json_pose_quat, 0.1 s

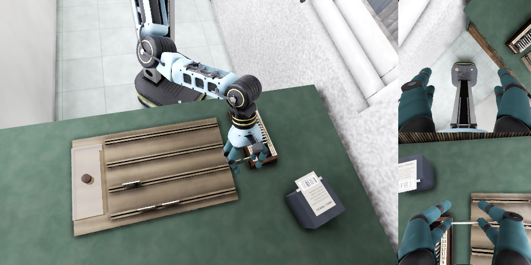R 622 -515 132, 47 -34 -82, -67 -74 -8, 46, tips 19 -31 131, 19 31 131, -19 32 131, -19 -31 131. L 494 -4 335, 0 0 -100, 0 -100 0, 112, tips 19 66 131, 19 -66 131, -19 -66 131, -19 66 131. Base. Camera 556 -771 759, -14 38 -92, 84 54 10
{"right": {"position": [0.622, -0.515, 0.132], "rotation": [0.073, 0.885, -0.353, 0.294], "gripper": 0.046, "thumb": [0.019, -0.031, 0.131], "index": [0.019, 0.031, 0.131], "middle": [-0.019, 0.032, 0.131], "ring": [-0.019, -0.031, 0.131]}, "left": {"position": [0.494, -0.004, 0.335], "rotation": [0.001, -1.000, 0.000, 0.001], "gripper": 0.112, "thumb": [0.019, 0.066, 0.131], "index": [0.019, -0.066, 0.131], "middle": [-0.019, -0.066, 0.131], "ring": [-0.019, 0.066, 0.131]}, "base": [0.000, 0.000, 0.000]}

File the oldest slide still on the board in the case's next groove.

{"right": {"position": [0.643, -0.460, 0.133], "rotation": [0.055, 0.886, -0.351, 0.298], "gripper": 0.047, "index": [0.019, 0.032, 0.131], "middle": [-0.019, 0.028, 0.131], "ring": [-0.019, -0.029, 0.130]}, "left": {"position": [0.494, -0.004, 0.336], "rotation": [0.000, -1.000, 0.000, 0.001]}}
